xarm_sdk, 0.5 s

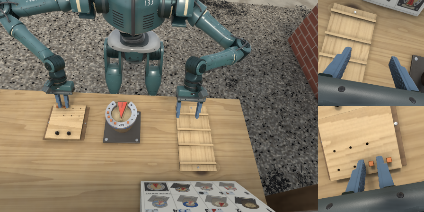R 394 -316 49, 40 -1 -92, 0 -100 1, 21. L 504 236 189, 52 0 -86, 1 -100 1, 70. Base. Camera 896 26 913, -51 11 -85, 3 99 11
right.set_servo_cartesian([393.9, -316.0, 48.9, 179.6, -23.7, -0.1])
right.set_gripper_position(164)
left.set_servo_cartesian([504.4, 235.9, 188.8, 179.6, -31.2, 0.6])
left.set_gripper_position(544)
base.move(0.0, 0.0, 0.0)

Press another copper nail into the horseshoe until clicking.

right.set_servo_cartesian([394.2, -316.6, 49.5, 179.3, -24.1, 0.0])
right.set_gripper_position(0)
left.set_servo_cartesian([504.4, 235.9, 188.5, 179.6, -31.2, 0.6])
base.move(-0.2, 0.0, 0.0)
